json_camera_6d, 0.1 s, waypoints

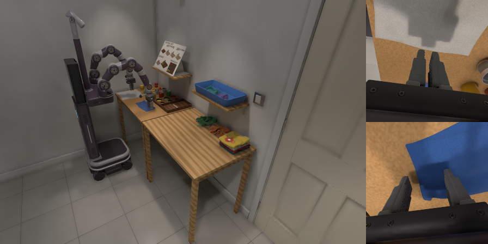R -335 -153 2083, 0 88 48, -54 -40 74, 58. L -581 -374 2311, 2 90 45, 84 -26 48, 11. Base. Camera 951, 2 -86 -50
{"right": {"position": [-0.335, -0.153, 2.083], "rotation": [-0.839, 0.264, -0.476, -0.544, -0.399, 0.738], "gripper": 0.058}, "left": {"position": [-0.581, -0.374, 2.311], "rotation": [-0.544, -0.363, 0.756, 0.839, -0.258, 0.480], "gripper": 0.011}, "base": [0.000, 0.000, 0.000]}

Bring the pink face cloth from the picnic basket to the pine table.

{"right": {"position": [-0.336, -0.144, 2.089], "rotation": [-0.839, 0.265, -0.476, -0.545, -0.396, 0.739], "gripper": 0.058}, "left": {"position": [-0.580, -0.373, 2.311], "rotation": [-0.545, -0.365, 0.755, 0.838, -0.254, 0.483], "gripper": 0.011}, "base": [0.000, 0.000, 0.000]}
